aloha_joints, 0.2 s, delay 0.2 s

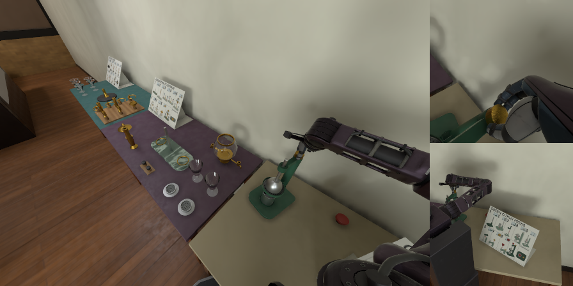R joints 47 87 -51 117 50 -80 81, 428 -431 291, 0 0 -100, 68 -73 0, 23, tips 13 21 104, 20 56 105, 4 56 105, -8 34 48, -18 34 43. Torso joints 786. Base. Head -14 43. Camera 131 -24 713, 71 -18 -68, -25 -97 0
[0.818, 1.513, -0.886, 2.037, 0.866, -1.396, 1.406, 0.28, 0.013, 0.021, 0.104, 0.020, 0.056, 0.105, 0.004, 0.056, 0.105, -0.008, 0.034, 0.048, -0.018, 0.034, 0.043, 0.786, 0.000, 0.000, 0.000, -0.250, 0.750]

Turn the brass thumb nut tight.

[0.908, 1.490, -0.998, 2.027, 0.842, -1.436, 1.485, 0.10, 0.014, 0.047, 0.095, 0.018, 0.044, 0.101, 0.004, 0.044, 0.100, -0.009, 0.035, 0.047, -0.018, 0.035, 0.043, 0.795, 0.000, 0.000, 0.000, -0.249, 0.750]
